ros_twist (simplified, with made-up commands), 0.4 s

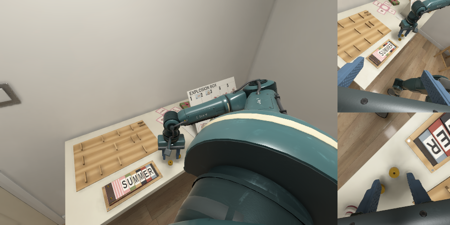R 306 -374 56, 0 1 -100, 75 66 1, 50. L 345 49 337, 3 -79 -61, -98 -15 14, 110. Base. Camera 83 -70 570, 50 -65 -58, -79 -61 0

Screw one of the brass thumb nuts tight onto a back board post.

right_twist: {linear: {x: 0.000, y: -0.009, z: -0.017}, angular: {x: -0.01, y: 0.00, z: 0.03}}
right_gripper: {position: 0.050}
left_twist: {linear: {x: 0.000, y: 0.000, z: 0.000}, angular: {x: 0.00, y: 0.00, z: 0.00}}
left_gripper: {position: 0.110}
cmd_vel: {linear: {x: 0.000, y: 0.000}, angular: {z: 0.000}}
